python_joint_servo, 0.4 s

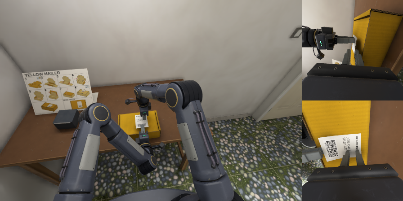R joints -21 63 -8 66 -15 57 -65, 585 -37 89, 2 0 -100, 100 2 2, 19. L joints -11 82 24 115 21 -105 -127, 493 -20 99, 98 2 -17, -17 0 -98, 14. Torso joints 569. Base. Camera 53 -11 766, 70 -10 -71, -13 -99 0
right.servo_j([-0.366, 1.105, -0.131, 1.154, -0.268, 0.989, -1.137])
right.gripper.move(0.019)
left.servo_j([-0.189, 1.439, 0.414, 2.010, 0.372, -1.832, -2.211])
left.gripper.move(0.014)
torso.move(0.569)
base.move(0.000, 0.000, 0.000)

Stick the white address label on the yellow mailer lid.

right.servo_j([-0.366, 1.111, -0.133, 1.155, -0.269, 0.982, -1.135])
left.servo_j([-0.161, 1.399, 0.403, 2.183, 0.373, -1.945, -2.154])
